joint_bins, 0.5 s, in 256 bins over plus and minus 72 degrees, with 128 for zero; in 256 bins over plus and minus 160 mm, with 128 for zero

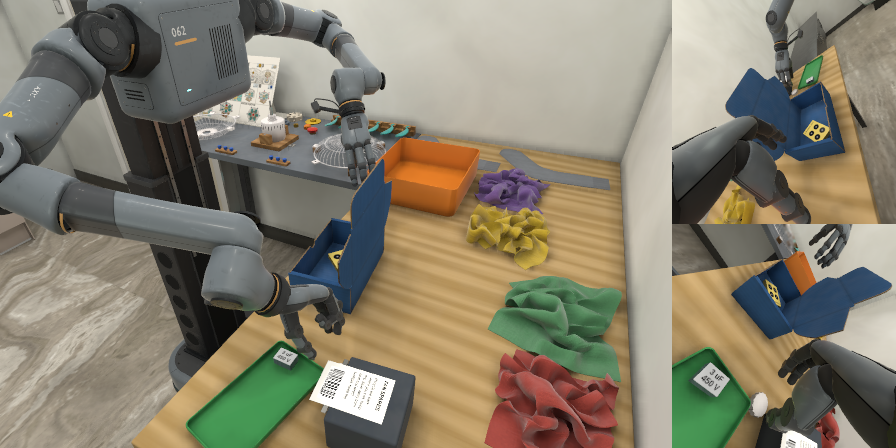R joints 21 68 -43 98 97 -38 -82, 554 -292 83, 40 -4 -91, 8 100 -1, 46, tips 17 16 124, 26 78 124, 6 78 125, -13 40 67. L joints 11 77 -34 124 -111 36 164, 407 146 174, 14 1 -99, -55 83 -7, 93, tips 16 8 123, 29 -101 125, 6 -102 125, -17 -101 122. Torso joints 771. Base. Camera 828 -689 639, -42 72 -55, 88 48 -4

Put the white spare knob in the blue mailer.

132 114 125 106 133 127 112 138 128 127 128 128 129 128 128 129 128 128 128 128 128 128 128 128 128 128 128 246 128 128 128 128 128 128 128 128 128 128 128 128 128 128 128 128
